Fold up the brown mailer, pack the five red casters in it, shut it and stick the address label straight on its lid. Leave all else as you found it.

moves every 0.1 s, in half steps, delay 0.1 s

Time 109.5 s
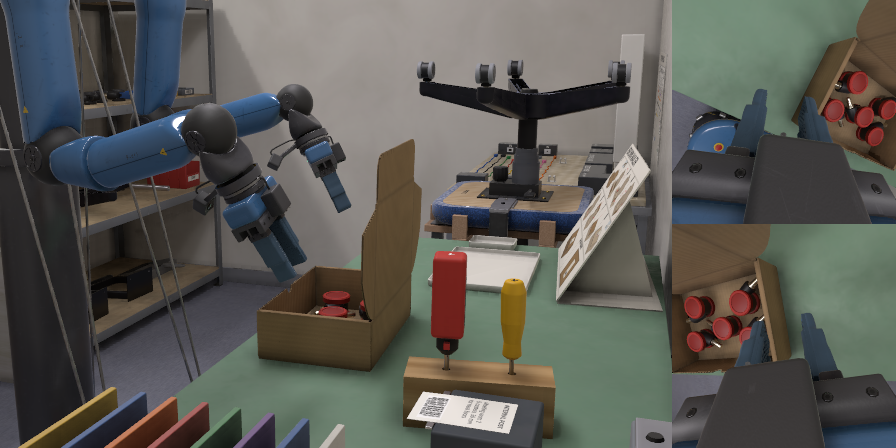C513 R483584530547588510471526408035e388545566 L503583637542587476500474403035e403544675

hold
hold
R503498492500490500500 L503498492502510501500
R506494492497480500500 L509498494503520502500
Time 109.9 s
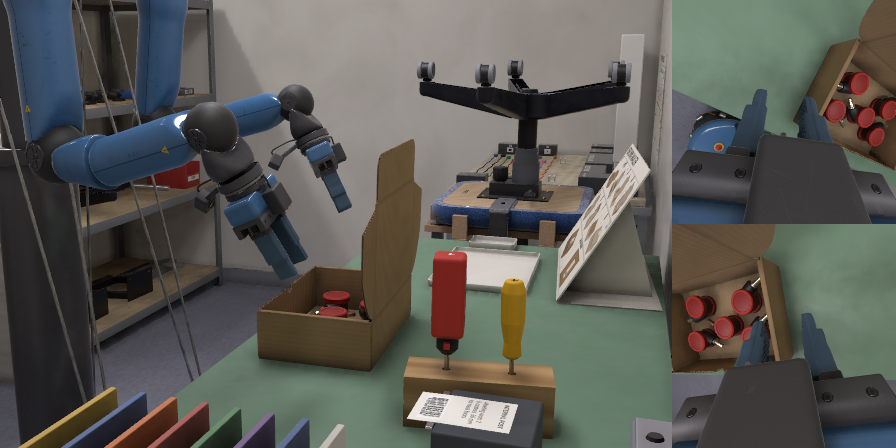C513 R483584531547588510471526408035e389545566 L503583638542588476499474403035e404544675

R513490489496472499500 L513498495503528502500
R516490487496466499500 L516498494503534502500
R517488483498462499500 L517496493503538502500
R515488479498462499500 L519494491502538501500
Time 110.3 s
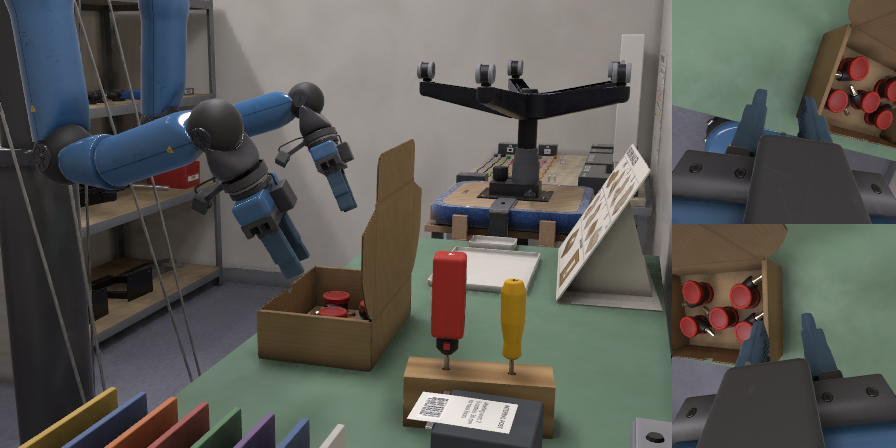C513 R486582528545588516490523403035e394545562 L506583636535589470480476405035e409545673

R515488476500462497500 L520492489501538498500
R513488478500462497500 L520492489501538498500
R515488476500464497500 L523492492501536498500
R516488477499464494500 L525492493500536497500
